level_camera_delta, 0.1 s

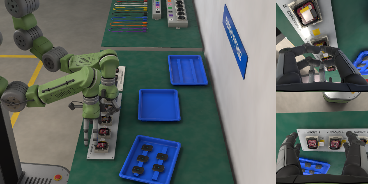R -186 1018 1237, 0 100 -5, 3 5 100, 126, tips 18 -74 147, 18 74 147, -18 74 147, -18 -74 147. L -140 1033 1372, -6 98 -19, 93 -1 -37, 0, tips 0 0 147, 18 -11 108, -18 -11 108, -18 12 108. Base. Camera 1883, 0 55 83, 100 0 0

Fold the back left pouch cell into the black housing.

R500500495500500500500t500500500i500500500m500499500r500500500 L499488497507496495500t500500500i500500500m500500500r500500500 B500500500
